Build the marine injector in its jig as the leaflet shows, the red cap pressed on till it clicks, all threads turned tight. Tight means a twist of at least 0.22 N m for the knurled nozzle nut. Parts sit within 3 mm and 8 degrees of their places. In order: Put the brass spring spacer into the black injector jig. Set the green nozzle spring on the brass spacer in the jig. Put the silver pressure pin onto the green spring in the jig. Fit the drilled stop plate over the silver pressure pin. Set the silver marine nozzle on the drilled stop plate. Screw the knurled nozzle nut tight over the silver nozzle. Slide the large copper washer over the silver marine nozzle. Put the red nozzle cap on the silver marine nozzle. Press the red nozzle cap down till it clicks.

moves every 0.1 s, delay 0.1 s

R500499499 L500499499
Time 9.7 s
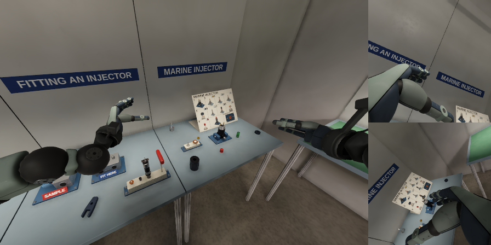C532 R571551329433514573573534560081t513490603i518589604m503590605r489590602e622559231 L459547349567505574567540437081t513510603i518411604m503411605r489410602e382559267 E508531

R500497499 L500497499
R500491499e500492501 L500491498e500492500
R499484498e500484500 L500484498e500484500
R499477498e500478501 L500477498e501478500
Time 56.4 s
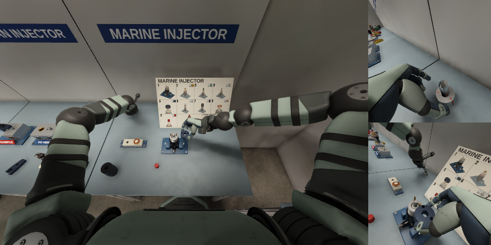C555 R495627325449581470451501587023t512513604i512560605m505538553r492536547e584548296 L412655389512583554598500479042t513498604i513423605m505463562r492466555e418578303 E500554

R476509506e476512515
R490514502e487514510
R499510500e495509505
Re498504502
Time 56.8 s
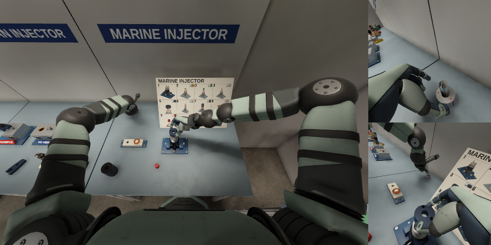C555 R486631327449581470451502587023t512513604i512560605m505538553r492536547e578552300 L412656389512583554598500478042t513498604i513423605m505463562r492466555e418578303 E500554

R501499499
hold
hold
R500501498502499499500
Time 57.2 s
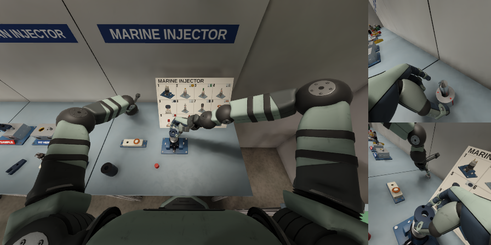C555 R486632327449581471451501587023t512513604i512560605m505538553r492536547e577552300 L412656389512583554598500479042t513498604i513423605m505463562r492466555e418578303 E500554

R500502498503497499500
R500505498
R501507498501499500500
R501509499
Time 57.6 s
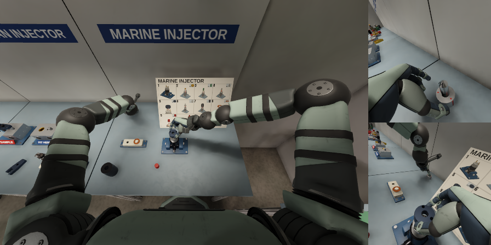C555 R486634327451582471449499586023t512513604i512560605m505538553r492536547e576553301 L412656389512583554598500478042t513498604i513423605m505463562r492466555e418578303 E500554

R501509499
R500509499
R500508499
R501504499
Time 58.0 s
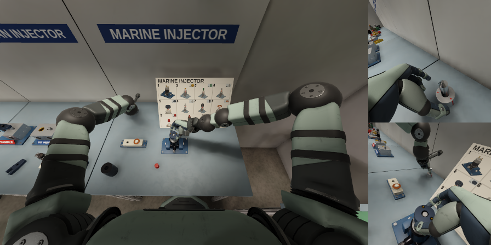C555 R485638327451582472449499586023t512513604i512560605m505538553r492536547e576556302 L412656389512583554598500478042t513498604i513423605m505463562r492466555e418578303 E500554

hold
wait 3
R501500498
hold
hold
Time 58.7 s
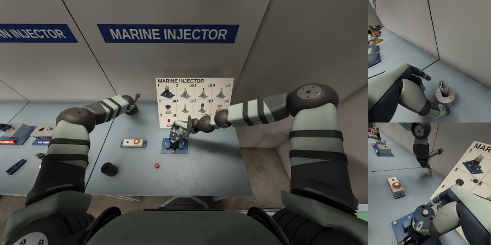C555 R486639327451582472449499586023t512514604i512560605m505538553r492536547e576556302 L412656389512583554598500478042t513498604i513423605m505463562r492466555e418578303 E500554

hold
R501501499t500511499i502489498 L503506503t500497500i500504500
Rt500499500i500499500 L505513508t500496500i500505500
R501500499i500501500 L505515509t500496500i500505500
R502498499 L503511508t500496500i500505500
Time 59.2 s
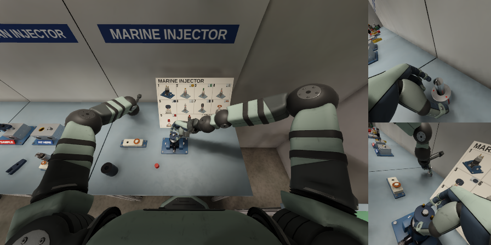C555 R486639327451582472449499586026t513512604i512562605m505538553r492536547e576556302 L413660392512583554598500478037t513495604i513428605m505463562r492466555e423583305 E500554

R510493503t500499500i500501500 L502506503t500496500i500505500
R520489508 Lt500496500i500505500
R531487510t500496500i500504500 Lt500496500i500505500
R540487508t500493500i500509500m500499504r500499504e530495484 Lt500496500i500505500
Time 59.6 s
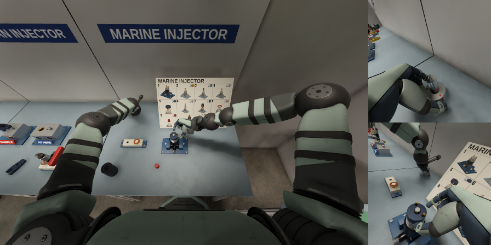C555 R493635330451582472449499586028t513510604i512564605m505538553r492536547e582554299 L414662394512583554598500478029t513491604i513434605m505463562r492466555e426585305 E500554

R546489503t500494500m500498506e535497480 Lt500496500i500505500
R549493496t500497500i501506500m500499507r500499504e537498476 Lt500496500i500505500
R549495491i501502500m500500505r500499504 Lt500496500i500499500
R549497488499500500500t500501500m500501504r500499504 Lt500497500i500504500
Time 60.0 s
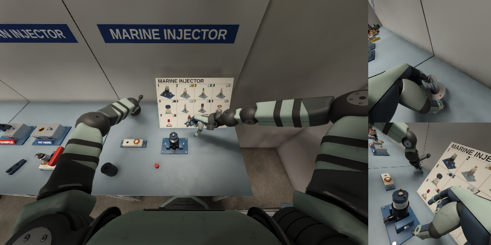C555 R513632329451582472449499586036t512505604i513572605m505536560r492535552e597552288 L413662394512583554598500478024t513487605i513436606m505463562r492466555e425585305 E500554

R549497488r500499504 Lt500490499i501513498m500500498r500500499
R548498488 Lt501482497i503521495m500500497r500500497
R546498489500500499500 Lt501479495i503522493
R542498490 Lt502477494i503523493m500500497
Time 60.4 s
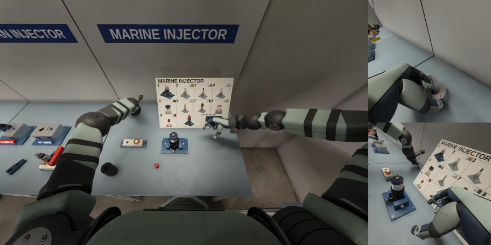C555 R533631325451582472449499586036t512506604i513572606m505537562r492534555e610552274 L413662394512583554598500478022t513486605i513439605m505463560r492466553e425585305 E500554

R533497491 Lr500500498
R524498493 Lm500500497r500500498
R513499496 L499499499r500500498
hold
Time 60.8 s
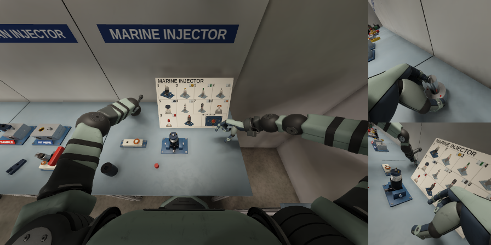C555 R544631322451582471449500586036t512506604i513572606m505537562r492534555e615553266 L413662394512583554598500478022t513486604i513439605m505463556r492466550e425586305 E500554

R500499499 Lm500500498r500500498
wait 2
Lm500499498r500499498
L500498498
R499499499 L500498497
hold
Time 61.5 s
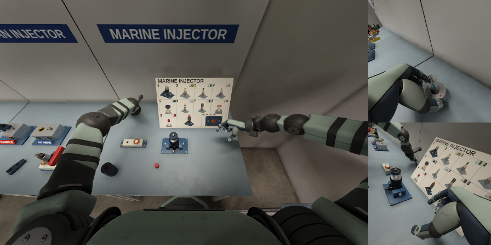C555 R544631322451582471449500586036t512506604i513572606m505537562r492534555e615553266 L413662394512583554598500478022t513486604i513439605m505462553r492465547e425585305 E500554

hold
hold
hold
L500498499501501500500e496506498
Le492509496
